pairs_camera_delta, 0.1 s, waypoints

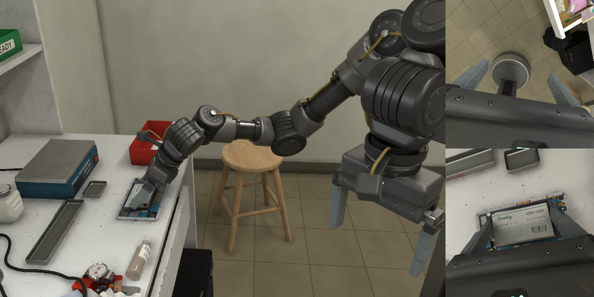R -218 112 1101, -61 68 41, 8 -47 88, 107. L 205 124 560, 1 87 49, -65 -36 67, 110. Camera 656, -1 -87 -49

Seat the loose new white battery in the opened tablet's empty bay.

R: position x=-4 y=+0 z=+4 rotation rx=+0.0 ry=-0.1 rz=+0.1 grip=-4 | L: position x=+0 y=+0 z=+0
